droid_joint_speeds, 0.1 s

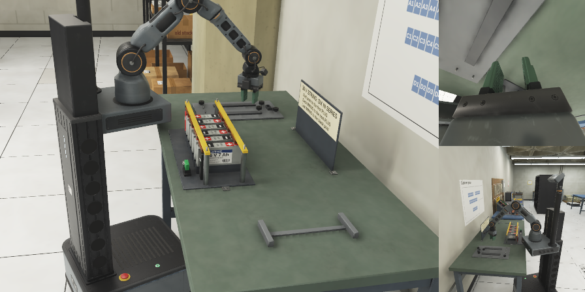R joints 20 38 98 2 42 -52, 518 -160 103, 4 2 -100, 50 -87 0, 38. Torso joints 579. Base. Camera -577 -1650 739, 49 76 -42, 85 -52 4

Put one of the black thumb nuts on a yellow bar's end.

[-0.34, 0.56, -0.81, -0.09, 0.32, 0.10, 0.60, 0.000, 0.000, 0.000, 0.00]
